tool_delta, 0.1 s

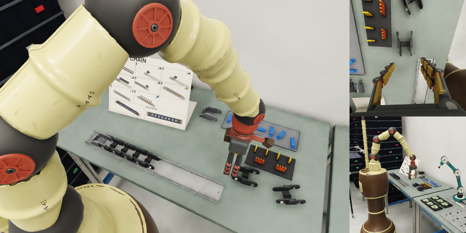R 156 717 400, -2 100 1, -36 0 -93, 80. Base. Camera 824, -6 75 66, 100 8 0

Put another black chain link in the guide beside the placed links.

R546494510500502499500
